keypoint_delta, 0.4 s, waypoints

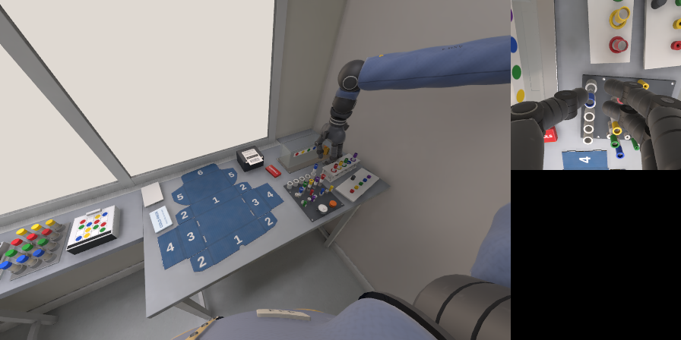R 323 528 612, 0 100 -1, 45 -1 -89, 18, tips 0 -21 176, 15 20 178, -15 20 178. Base. Camera 668, 0 71 71, 100 0 0

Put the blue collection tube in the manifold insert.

R473505498499500497495500505t500500500i500500500m500500500 B500500500
